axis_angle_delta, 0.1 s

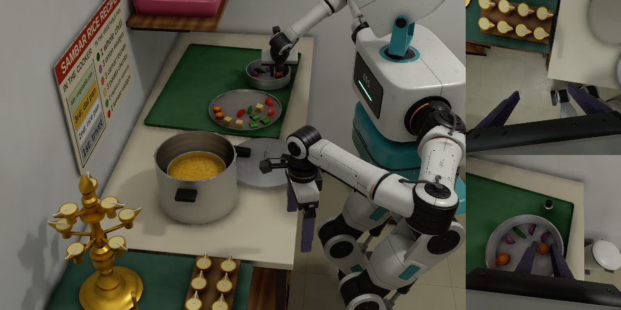R 229 -663 31, -12 -59 -80, -98 20 0, 36. L 390 275 158, 0 0 -100, 0 -100 0, 128. Base. Camera 684 1256 1190, -11 -78 -62, -99 16 -3

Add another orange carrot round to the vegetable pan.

right position: 0.2 0.1 1.7; rotation: 0.00 0.00 1.00 0.5; gripper: 4.3
left position: 0.0 0.0 0.0
base: 0.0 0.0 0.0
